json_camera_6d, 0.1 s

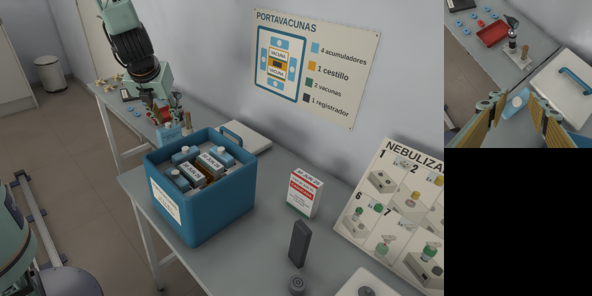R -195 -107 1033, 9 46 88, 98 9 -15, 48. Camera 712, -2 -80 -59
{"arm": {"position": [-0.195, -0.107, 1.033], "rotation": [0.152, -0.881, 0.448, 0.984, 0.093, -0.151], "gripper": 0.048}}

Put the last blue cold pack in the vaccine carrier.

{"arm": {"position": [-0.194, -0.102, 1.039], "rotation": [0.153, -0.881, 0.448, 0.984, 0.093, -0.152], "gripper": 0.048}}
